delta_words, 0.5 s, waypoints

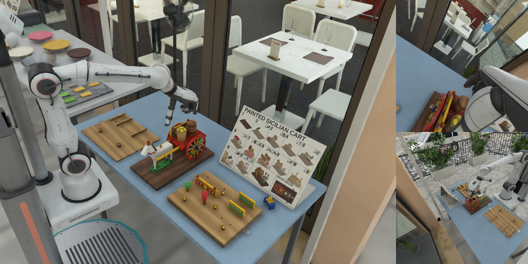R -48 853 1297, 0 100 0, 77 0 64, 98, tips 22 -15 175, 22 147 177, 9 62 105, -14 57 94, -30 55 85. Base. Camera 1048, 2 59 81, 100 -3 0

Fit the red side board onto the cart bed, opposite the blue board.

R right 49 near 125 cw 34 close 2t500500501i500501500m500500500r500500500l500500500 B500500500
